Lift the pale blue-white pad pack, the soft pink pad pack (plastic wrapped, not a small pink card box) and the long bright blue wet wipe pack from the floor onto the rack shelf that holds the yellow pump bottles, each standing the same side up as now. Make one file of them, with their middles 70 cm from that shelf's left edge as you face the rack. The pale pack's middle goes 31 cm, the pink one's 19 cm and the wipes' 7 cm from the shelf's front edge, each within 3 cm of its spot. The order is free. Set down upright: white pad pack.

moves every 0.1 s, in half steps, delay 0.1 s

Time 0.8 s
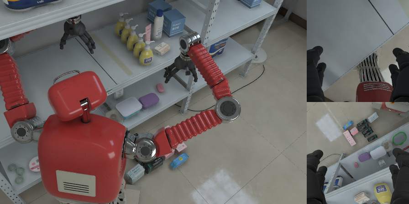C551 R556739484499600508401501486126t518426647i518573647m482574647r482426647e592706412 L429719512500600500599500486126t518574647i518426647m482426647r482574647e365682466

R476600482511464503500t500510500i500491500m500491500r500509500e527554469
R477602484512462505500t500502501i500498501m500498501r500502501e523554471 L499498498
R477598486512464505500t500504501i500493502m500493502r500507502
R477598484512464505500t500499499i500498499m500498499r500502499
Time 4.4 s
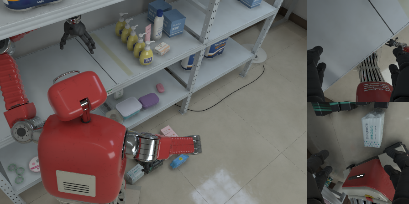C551 R516914461452587512551539423108t518438647i518562646m482562646r482438646e575793422 L429719512500600500599500486126t518574647i518426647m482426647r482574647e365682466

R499500498 L499500498
R499508496e501514498 L500510500e496534522
R498524494498500501500e505532495 L501526502e493568541
R498542494e504550493 L499544504498500501500e493590550
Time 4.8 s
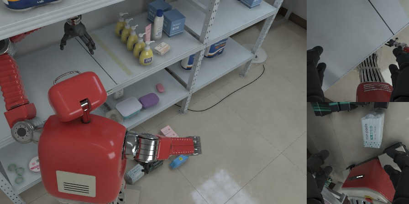C551 R516916460452587512551539423108t518438647i518562646m482562646r482438646e575794422 L430721512500600500599500486126t518574647i518426647m482426647r482574647e365685467

R499550498e501558489 L501552502498500501500e493594548
R501550498500500500500e501560489 L499550498e494590543
R501544498e504554493 L499544498e497578534
R500538500e507548496 L499538498e500568529
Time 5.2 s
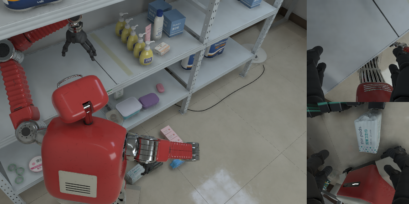C551 R515927459452587510551538423108t518438647i518562646m482562646r482438646e576806420 L429733513500600499599500486126t518574647i518426647m482426647r482574647e363704477

R500538500e507548494 L501538496e499564527
R498538501e506550492 L499538498e498556521
R501534502e507550490 L499534498e498544513
R501530504502500499500e510548485 L498526494e496538509
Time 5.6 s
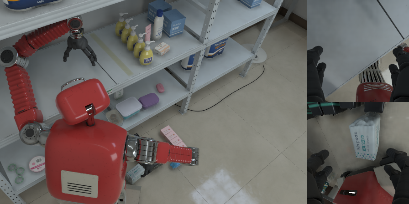C551 R515937459452587511551538423108t518438647i518562646m482562646r482438646e577819418 L430742513500600499599500486126t518574647i518426647m482426647r482574647e363719483

R502520506e513544480 L498516492502500499500e498532507
R500504508e507526479 L500502494
L500494494
hold
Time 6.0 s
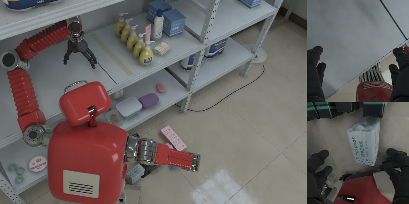C551 R516939461452587511551538423108t518438647i518562646m482562646r482438646e579825415 L430744512500600500599500486126t518574647i518426647m482426647r482574647e362724484

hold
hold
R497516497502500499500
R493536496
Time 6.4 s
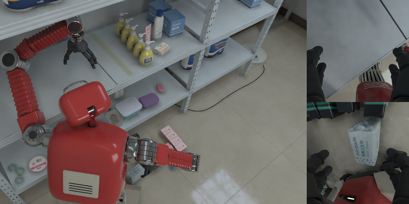C551 R516939461452587511551539423108t518438647i518562646m482562646r482438646e579825415 L429744512500600500599500486126t518574647i518426647m482426647r482574647e362723484

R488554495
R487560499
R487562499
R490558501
